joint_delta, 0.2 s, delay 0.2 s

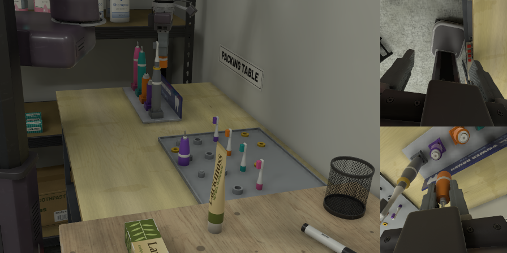R joints 30 17 39 98 -1 25 -120, 361 -367 202, 0 -1 -100, 100 1 0, 22. L joints -17 7 9 127 0 37 17, 335 103 326, 0 0 -100, 0 -100 0, 94. Torso joints 873. Base. Camera -1050 -503 549, 92 3 -39, 5 -100 5

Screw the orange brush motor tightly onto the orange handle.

R389555490447512509434478 L500499500501501500499500 B500500500
